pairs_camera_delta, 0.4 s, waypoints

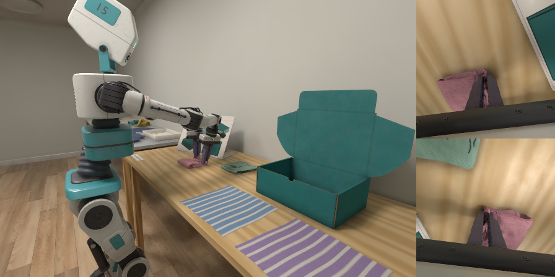R -21 138 1254, -22 94 25, -77 -1 -64, 11. L -73 123 1338, -3 100 -4, 89 4 46, 9. Base. Camera 405, 0 -98 -20

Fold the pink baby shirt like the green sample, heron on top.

R: position x=-3 y=+4 z=-3 rotation rx=-0.1 ry=+0.0 rz=-0.3 grip=-5 | L: position x=-4 y=+2 z=-1 rotation rx=+0.4 ry=-0.3 rz=-0.3 grip=-3 | base forward=-1 left=+0 turn_left=+0.0
